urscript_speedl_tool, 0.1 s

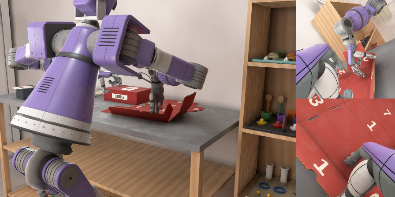R 30 391 1447, -9 90 -42, 18 43 88, 91, tips 15 -9 124, 23 96 127, 6 98 125, -10 40 63. L -167 288 1522, 52 85 -7, -84 53 12, 31, tips 16 -15 107, 16 -78 110, 6 -44 74, -10 -40 66. Base. Camera 433, 0 21 98, 100 -1 0

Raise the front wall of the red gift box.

speedl(in_tool([0.000, 0.000, 0.000, 0.00, 0.00, 0.00]), a=5) # right
rq_move(53) # right
set_thumb([0.000, 0.025, 0.001]) # right
set_index([-0.002, -0.019, -0.006]) # right
set_middle([0.000, -0.023, -0.002]) # right
set_ring([0.000, 0.000, 0.000]) # right
speedl(in_tool([0.000, 0.000, 0.000, 0.00, 0.00, 0.00]), a=5) # left
rq_move(190) # left
set_thumb([-0.014, 0.110, 0.035]) # left
set_index([-0.008, -0.061, -0.052]) # left
set_middle([0.000, 0.000, 0.030]) # left
set_ring([0.000, 0.000, 0.010]) # left
set_base([0.000, 0.000, 0.00])
